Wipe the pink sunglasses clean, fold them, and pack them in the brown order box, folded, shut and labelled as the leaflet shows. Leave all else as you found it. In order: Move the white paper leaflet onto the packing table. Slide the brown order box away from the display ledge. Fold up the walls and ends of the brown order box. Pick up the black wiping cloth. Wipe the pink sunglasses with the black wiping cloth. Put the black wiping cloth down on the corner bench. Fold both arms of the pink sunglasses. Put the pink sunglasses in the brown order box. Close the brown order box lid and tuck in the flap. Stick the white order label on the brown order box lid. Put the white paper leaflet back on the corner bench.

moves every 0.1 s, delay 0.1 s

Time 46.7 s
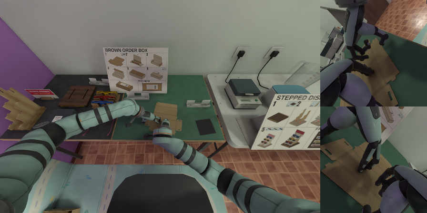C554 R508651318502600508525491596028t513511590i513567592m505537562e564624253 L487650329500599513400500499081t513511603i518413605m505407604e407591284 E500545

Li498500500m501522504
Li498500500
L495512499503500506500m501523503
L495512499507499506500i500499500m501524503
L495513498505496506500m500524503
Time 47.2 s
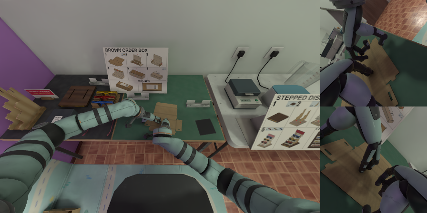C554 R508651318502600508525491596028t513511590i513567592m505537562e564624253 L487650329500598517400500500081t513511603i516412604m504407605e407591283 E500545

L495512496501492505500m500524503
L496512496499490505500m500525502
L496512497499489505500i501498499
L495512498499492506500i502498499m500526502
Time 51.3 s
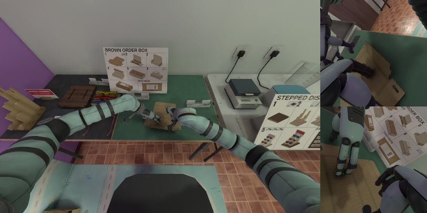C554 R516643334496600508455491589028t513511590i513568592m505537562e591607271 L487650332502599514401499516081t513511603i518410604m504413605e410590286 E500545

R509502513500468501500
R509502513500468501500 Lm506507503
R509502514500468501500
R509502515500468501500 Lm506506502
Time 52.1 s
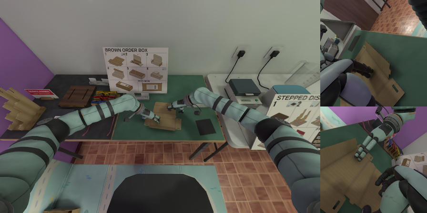C554 R524645345490599501401490512028t513511590i513568592m505537562e593588287 L487650332502599514401499516081t513511603i518410604m504412605e410590286 E500545

R499517502500494500500
R499508501
Lm506504502
R500501500 Lm506503502
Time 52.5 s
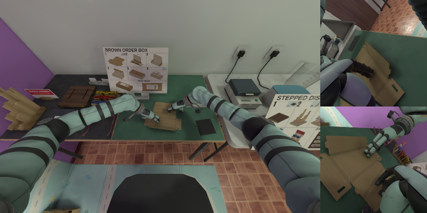C554 R524651346489599500401489500028t513511590i513568592m505537562e586591289 L487650332502599514401499516081t513511603i518410604m504412606e410590286 E500545

R500501500
R498503502
R496506504500498500500
R496507505 Lm506502502
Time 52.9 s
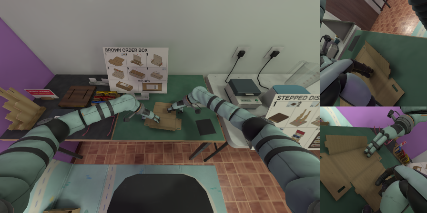C554 R524651346489599500401489500028t513511590i513568592m505537562e586591289 L487650332502599514401499516081t513511603i518410604m504412605e410590286 E500545

R495507505500498500500
R494506503
R493505501500499499500 Lm506502502
R492505501 Lm507501502
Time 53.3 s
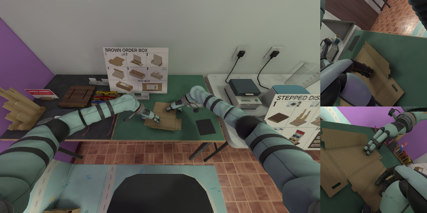C554 R522653348489599500401489497028t513511590i513568592m505537562e581592291 L487650332502599514401499516081t513511603i518410604m503411605e410590286 E500545

R492504501
R494501500
R495497499
R496493498 Lm506500502
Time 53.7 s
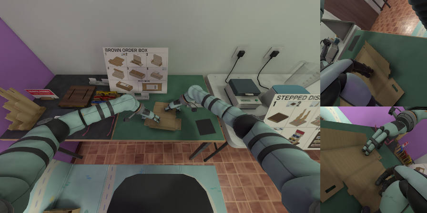C554 R520653349490600500401490496030t513509591i513568592m505537562e579591292 L486650332502599514401499516081t513511603i518410604m504412605e410590286 E500545

R496491497t500503499
R496489496501501501500t500504499
R496487494502501501500 Lm506499501
R495486492504501500500t500505498
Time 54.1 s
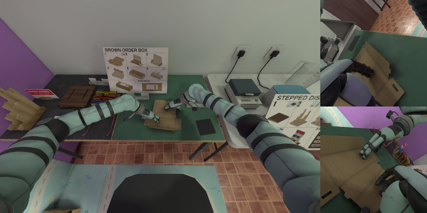C554 R520649347490599501401490497031t513508592i513568592m505537562e583590291 L486650332502599514401500516081t513511603i518410604m504412605e410590286 E500545

R495486489505502500500 Lm505499501
R494488485505503501500t501505497
R494491483506503501500t501505497 Lm505498502
R493493482506502500500t501505497
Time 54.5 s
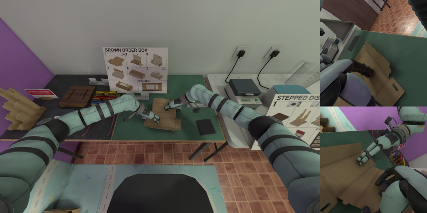C554 R519643344490599507400490499030t513510592i513568592m505537562e591589288 L486650332502599514401499516081t513511603i518410604m504412605e410590286 E500545

R493496481506502500500 Lm505497502
R503500485502502501500
R515505490496503501500
R523511484490505499500t500499500 Lm504496501
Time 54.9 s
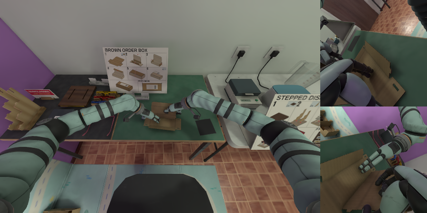C554 R519640337491598517400490502028t513512590i513568592m505537562e599588284 L486650332502599514401499516081t513511603i518410604m504412605e410590286 E500545

R524516473484508499500t500497501
R516522477487507499500t500496501
R506527489493503499500
R500520496
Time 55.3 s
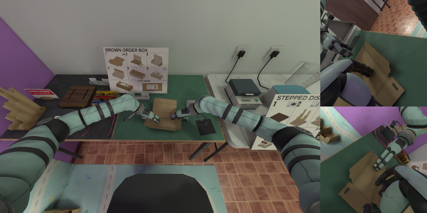C554 R529647328493600500401493513027t513512590i513568592m505537562e606589278 L486650332502599514401499516081t513511603i518410604m504411605e410590286 E500545

hold
R500502500 Lm503497501
hold
Lm503496501
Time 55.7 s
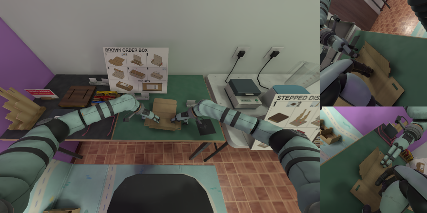C554 R529651326493600498401493514028t513511590i513568592m505537562e605591278 L486650332502599514401499517081t513511603i518410604m504411605e410590286 E500545

hold
R499503501
R499508501500499500500
R497511500500498500500
R495507501
R494505501
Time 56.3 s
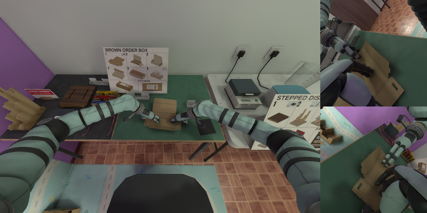C554 R529653327493600498401493512028t513511590i513568592m505537562e603592278 L486650332502599514401499517081t513511603i518410604m504411605e410590286 E500545

R492505501
R492504501
R494502500t499501500 Lm503495501
R495500500
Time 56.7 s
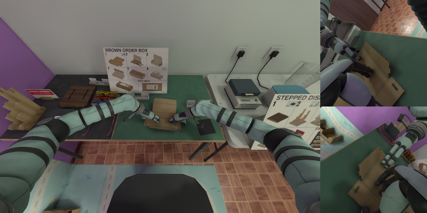C554 R527653327494600498401494512030t514509591i513568592m505537562e602592279 L486650332502599514401499517081t513511603i518410604m503411605e410590287 E500545

R495498500t499503500
R495495500500500502500t499504499 Lm503494501
R495493500501500503500t499506498
R494493500502501503500 Lm503493501
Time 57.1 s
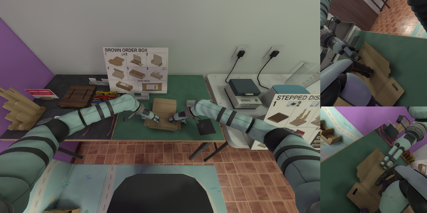C554 R526652327493600498401493512032t513507592i513568592m505537562e602592279 L486650332502599514401499517081t513511603i518410604m504411605e410590286 E500545

R492494501503501504500t499507497e504496499
R491495501504500505500t499507497
R490495500504500506500t499508497
R489498500504501507500t498507497 Lm503492500
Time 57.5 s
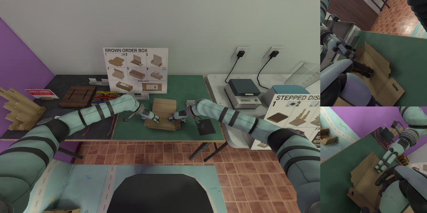C554 R524648328488599503402487512030t514509591i513568592m505537562e603591279 L486650332501599514401499517081t513511603i518410604m503412606e410590287 E500545

R488501501505501507500
R489503501505501507500
R491500502505501507500t500499500 Lm504493500
R492499501505501507500t500498500
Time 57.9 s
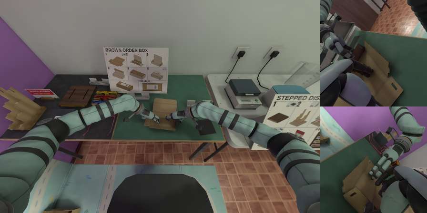C554 R521646328480597509403479512023t512516589i513568592m505537562e604594276 L486650332502599514401499517081t513511603i518410604m503410605e411590286 E500545

R490501500506501508500t500498500
R492502500505500504500t500499500
R500502499502500493500t500500499
R508502499500500485500t501500500
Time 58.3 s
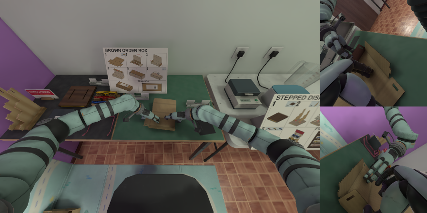C554 R517645329471594518406468512028t512512590i513568592m505537562e604597272 L486650332501599514401499517081t513511603i518410604m503412606e410590287 E500545

R514500498500500483500
R515498498500501485500
R509499500500501491500t500499500
R503501501
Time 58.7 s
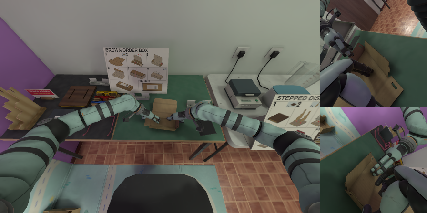C554 R524644327493598519401491512028t513512590i513568592m505537562e607590276 L486650332502599514401499517081t513511603i518410604m504410605e411590286 E500545

hold
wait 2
Lm503494500
R500502499
hold
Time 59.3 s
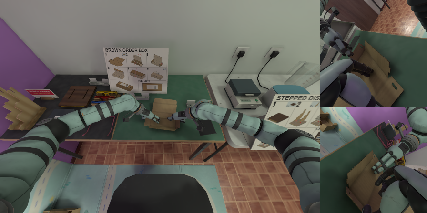C554 R525644328496598519401493512028t513511590i513568592m505537562e607589277 L486650332502599514401499517081t513511603i518410604m504410605e411590286 E500545

hold
Li500501500
hold
hold
Rt501499502i499502503m500500502
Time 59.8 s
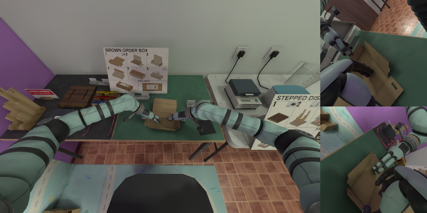C554 R525644327496598519401493512028t513511590i513568592m505537562e607589277 L486650332502599514401499517081t513511603i518411604m504410605e411590286 E500545

Rt502494509i500508510m499501515
Rt501487513i502515513m499517534 Lm503495501
Rt499482510i504517509m499538539
Rt500484505i505513503m499547528
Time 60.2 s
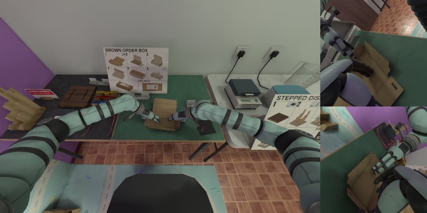C554 R525644327496598519401493512046t514503601i514580604m504542587e607589277 L486650332502599514401499517081t513511603i518411604m504410605e411590286 E500545

Ri502506500m499535511
Rt499496500i502501500m500520501
Rt499499500m500510499
hold
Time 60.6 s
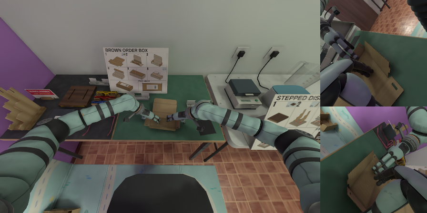C554 R525644327496598519401493512081t513490603i517589604m503585606e607589277 L486650332502599514401499517081t513511603i518411604m504410605e411590286 E500545

hold
R494507501500500495500
R487513502501500489500
R485512502501500488500
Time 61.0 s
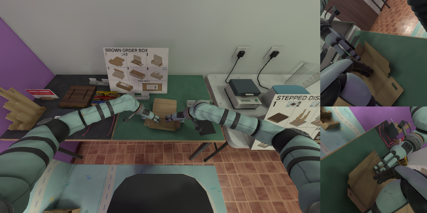C554 R523646328501598519401499512081t513490603i518589604m504589605e605590278 L486650332502599514401499517081t513511603i518411604m504410605e410590286 E500545

R487509502500500490500 L500512498
R493507501500500492500 L502501497
R499507500500500493500 L505487497499500505500
R502507499 L496478503493492500500m501498500
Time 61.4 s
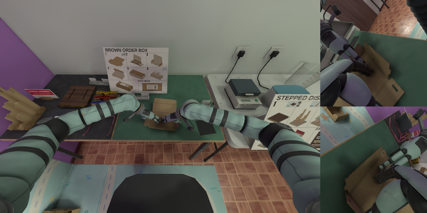C554 R519649328515597520402512512081t513487603i518589604m504590605e598590283 L487649331500599513401497517081t513511603i518411604m506406606e410589286 E500545

R502508499499500497500 L480478508485482493500m498504500
Rt500502501 L472482510481477488500
Ri500498501m500498502 L471484510480476487500m498504499
L476488510480476487500
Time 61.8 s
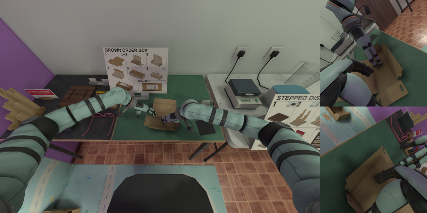C554 R519649328516597519402514512081t513489603i518590604m503591604e597590284 L480640333508600495400508494081t513511603i518411604m505408606e404585285 E500545

Rm501498502 L480493510480476487500
Rt500502501 L486499510479475487500
L492504510480475487500
L497511509480476487500e499509493
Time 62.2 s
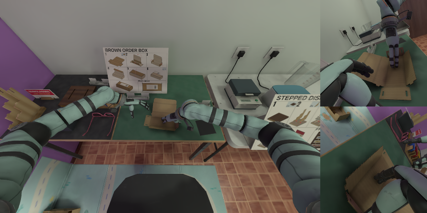C554 R519649328516597520402513512081t513489603i517589604m503590605e597590284 L473636337537588471416519449081t513511603i518411604m504410605e399586281 E500545

L502516508481476488500
L506520509481476488500
Ri501498501 L508523509481476488500
Rt501503501 L510523508487481491500
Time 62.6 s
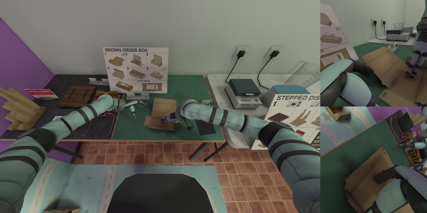C554 R519649328516597520402513512081t512489603i518589604m503590605e597590284 L475642341564569466444512418081t513511603i518411604m504410605e401592278 E500545

Rm502498502 L509523508494488496500
L506516505498494499500
Rm502498502
L500502500501500500500
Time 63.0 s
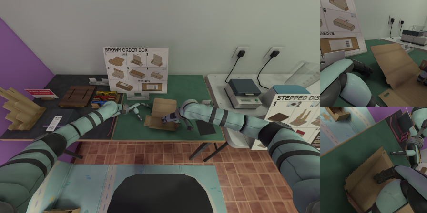C554 R519649328515597520402513512081t513490604i518589604m503590605e597590284 L478649344573561470458506410081t513511603i518411604m504410605e406599276 E500545

Ri500499500
hold
Rm501498501 L505502500
Rt500501500i500502499 L512503499
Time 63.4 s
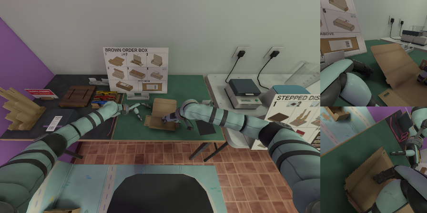C554 R519649328515597520402513512081t513491604i518586605m503590605e597590284 L479649344573562471458507410081t513511603i518411604m504410605e407599276 E500545

Rt501500500 L515503497
Rt500499500i500503499 L515502495
Ri500504499 L509502491
L503502486500499500500
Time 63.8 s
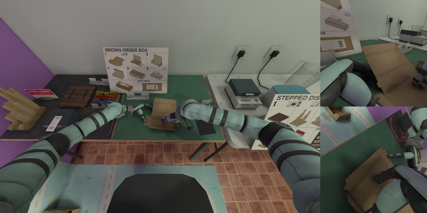C554 R519649328515597520402513512081t513489603i518587605m503590605e597590284 L485649342573562471458507410081t513511603i518411604m504410605e409600276 E500545

Rt500501500i500504498 L499501483e484495493
L498501482e484495493
Rm502497501 L498502482500499499500e485496492
L498501483500498499500e486495491
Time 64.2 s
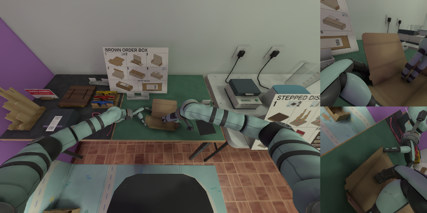C554 R519648328515597520402513512081t513490603i517589604m503590605e597590284 L485649335573562472459507409081t513511603i518411604m504410605e403599273 E500545

L500502486500493500500e486492494
L504502491500486500500e486485502
Ri500499501 L507501493500483500500
Rm502497502 L507501494500483499500i501502500
